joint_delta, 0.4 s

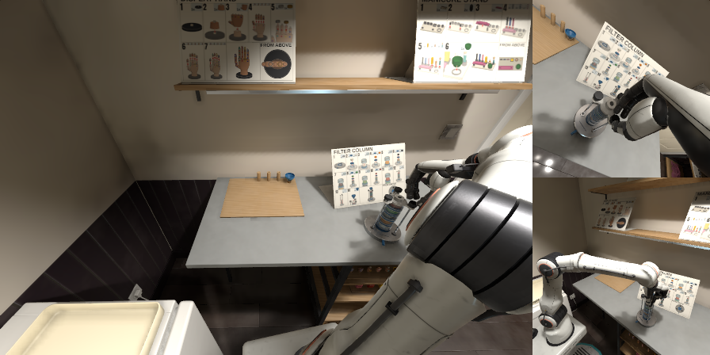R joints 66 11 87 12 75 -87, 408 -476 1126, 0 -2 -100, 99 -16 0, 15, tips 21 48 177, 33 85 178, 9 85 178, -14 57 94, -30 56 85. Torso joints 469. Base. Camera 27 140 1553, 81 -14 -57, -17 -99 0

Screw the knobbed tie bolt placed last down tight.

R513658287391852087501t500500500i501500500m500500500r500500500l500500500
